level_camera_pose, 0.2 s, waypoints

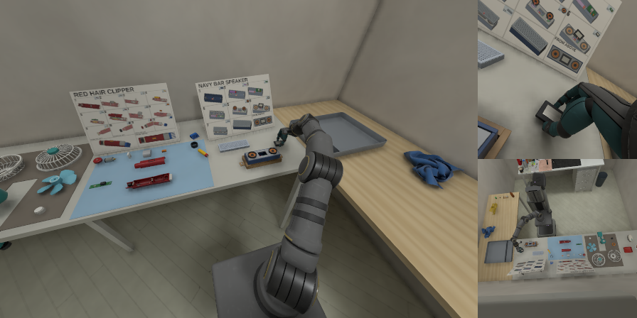R 217 532 678, -25 97 -2, -12 -1 99, 19, tips 13 17 104, 13 60 105, 5 36 57. Base. Head -16 44. Camera 549, 0 70 72, 100 0 0
R554633420475597498488499599019t500500500i500500500m500500500 B500500500 E500500

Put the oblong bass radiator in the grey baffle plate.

R554633420475597498488499599004t501516496i502484496m500500499
